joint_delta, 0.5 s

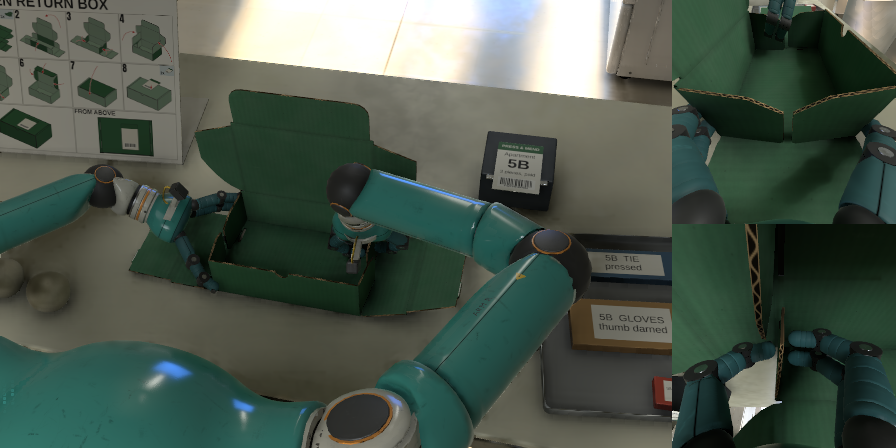R joints 99 53 -76 102 63 -76 -20, 578 -111 35, 34 0 -94, -8 100 -3, 12, tips 0 -17 129, 12 12 130, -12 11 130. L joints 66 59 -50 79 138 -55 -2, 549 115 26, 1 -91 -42, -100 1 -5, 126, tips 0 90 135, 12 -85 139, -12 -82 141. Torso joints 380. Base. Camera -245 -333 1061, 63 21 -75, 25 -97 -6

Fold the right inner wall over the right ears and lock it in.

R531527527547539456509524t500489501i500514500m500514500 L500499498499499500502500t500479509i500511505m500523507 B500500500
